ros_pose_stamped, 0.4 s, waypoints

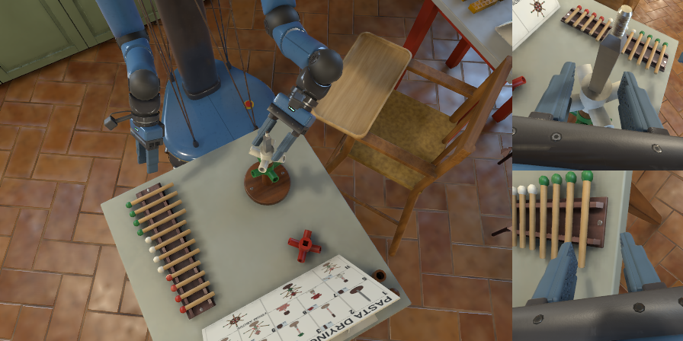R 454 -338 879, 47 -40 -79, -88 -23 -41, 48. L 639 -67 1033, 29 -82 -50, -94 -34 1, 48. Base. Camera 980 -258 1859, -34 16 -93, 48 88 -3
right_pose: {position: {x: 0.4537, y: -0.3385, z: 0.8789}, orientation: {x: -0.714, y: 0.619, z: -0.326, w: 0.003}}
right_gripper: {position: 0.0481}
left_pose: {position: {x: 0.6392, y: -0.0667, z: 1.0328}, orientation: {x: 0.709, y: -0.498, z: 0.406, w: 0.290}}
left_gripper: {position: 0.0479}
base: {forward: 0.0000, left: 0.0000, turn_left: 0.000}

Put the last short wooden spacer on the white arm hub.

right_pose: {position: {x: 0.4539, y: -0.3385, z: 0.8790}, orientation: {x: -0.714, y: 0.619, z: -0.326, w: 0.003}}
left_pose: {position: {x: 0.6224, y: -0.0037, z: 1.0490}, orientation: {x: 0.730, y: -0.479, z: 0.404, w: 0.272}}
